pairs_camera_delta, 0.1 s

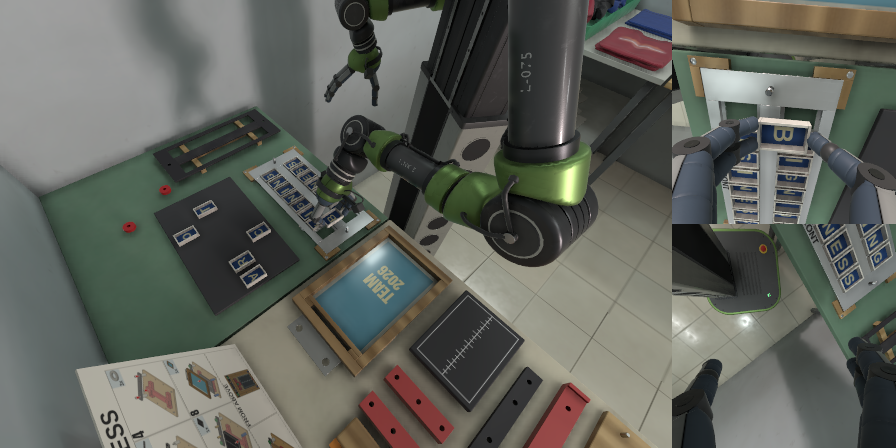R 48 -372 915, -25 60 76, -95 0 -31, 126, tips 0 -75 146, 12 74 147, -12 74 147. L -11 -22 789, -6 52 85, -76 53 -37, 49, tips 0 33 145, 12 -33 146, -12 -33 146. Base. Camera 1534, 4 -59 -81

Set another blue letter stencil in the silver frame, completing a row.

R: position x=+0 y=+0 z=+0 rotation rx=+0.0 ry=+0.1 rz=+0.0 thumb thumb_x=+0 thumb_y=+0 thumb_z=+0 index index_x=+0 index_y=+0 index_z=+0 middle middle_x=+0 middle_y=+0 middle_z=+0 | L: position x=+40 y=-21 z=+29 rotation rx=+1.6 ry=+0.0 rz=-0.4 grip=-15 thumb thumb_x=+0 thumb_y=-13 thumb_z=-3 index index_x=+0 index_y=+11 index_z=-2 middle middle_x=+0 middle_y=+11 middle_z=-2 | base forward=+0 left=+0 turn_left=+0.0
